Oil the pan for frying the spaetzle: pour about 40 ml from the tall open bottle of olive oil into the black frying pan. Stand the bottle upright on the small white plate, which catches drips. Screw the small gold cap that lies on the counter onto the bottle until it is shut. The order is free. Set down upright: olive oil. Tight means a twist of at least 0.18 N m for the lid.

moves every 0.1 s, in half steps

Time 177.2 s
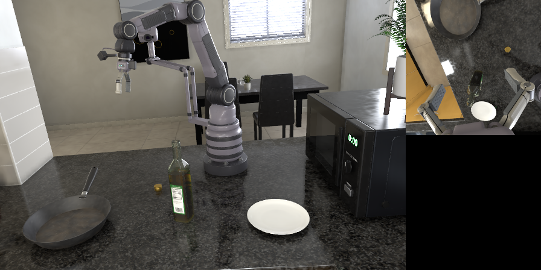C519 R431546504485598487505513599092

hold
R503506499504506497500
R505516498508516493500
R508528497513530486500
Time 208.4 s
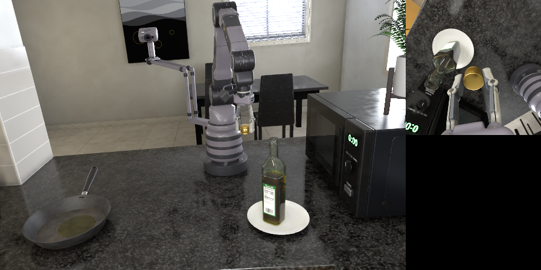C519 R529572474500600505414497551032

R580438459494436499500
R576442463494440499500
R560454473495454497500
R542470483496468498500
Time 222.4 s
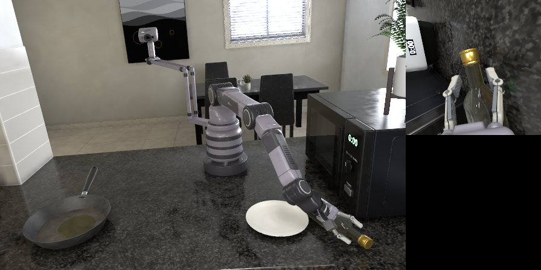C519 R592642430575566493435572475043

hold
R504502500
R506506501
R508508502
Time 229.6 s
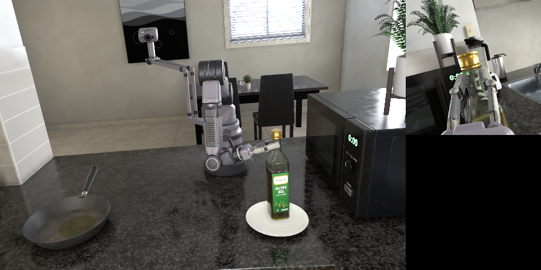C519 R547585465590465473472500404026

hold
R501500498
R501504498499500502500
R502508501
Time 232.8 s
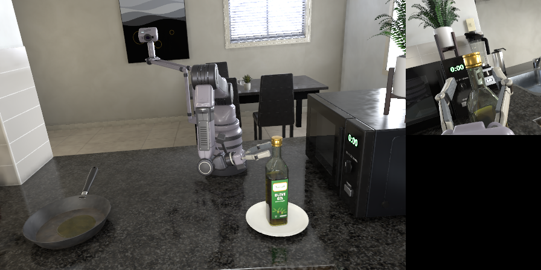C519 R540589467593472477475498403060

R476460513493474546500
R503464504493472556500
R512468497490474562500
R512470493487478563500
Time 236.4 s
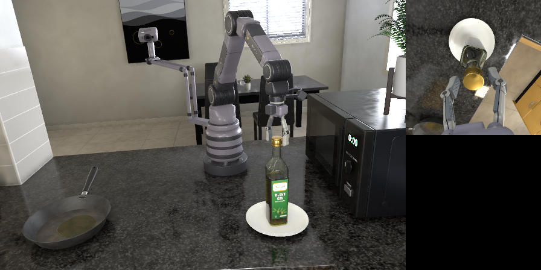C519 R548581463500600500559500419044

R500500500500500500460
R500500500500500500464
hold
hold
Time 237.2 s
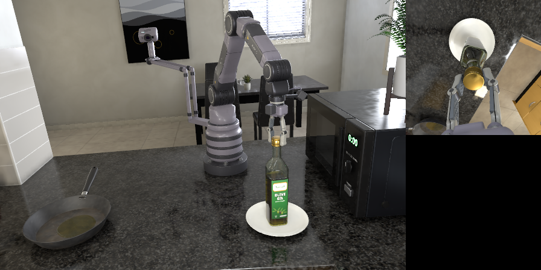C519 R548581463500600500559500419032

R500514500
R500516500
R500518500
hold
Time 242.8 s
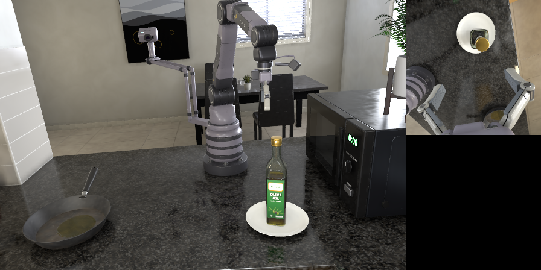C519 R542558472500600499489499401092

hold
hold
hold
hold
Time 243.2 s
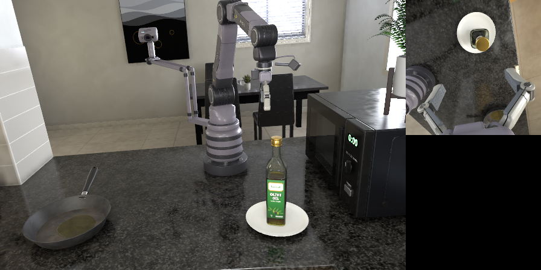C519 R542558472500600500489500401092

hold
hold
hold
hold
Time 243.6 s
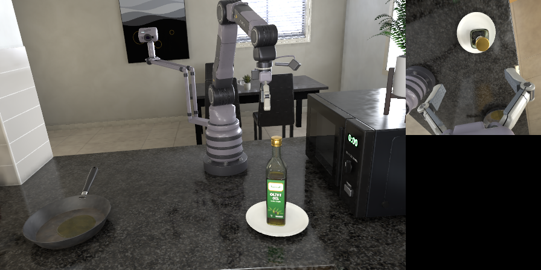C519 R542558472500600500489500401092

hold
hold
hold
hold
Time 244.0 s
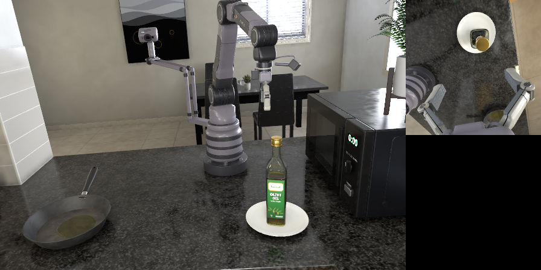C519 R542558472500600500489500401092

hold
hold
hold
hold
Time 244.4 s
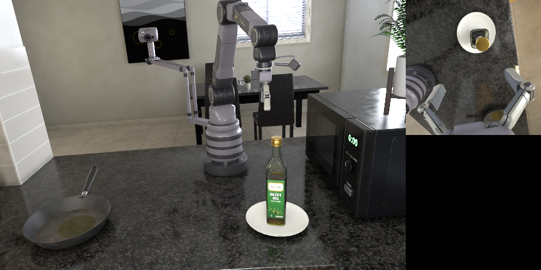C519 R542558472500600500489500401092

done
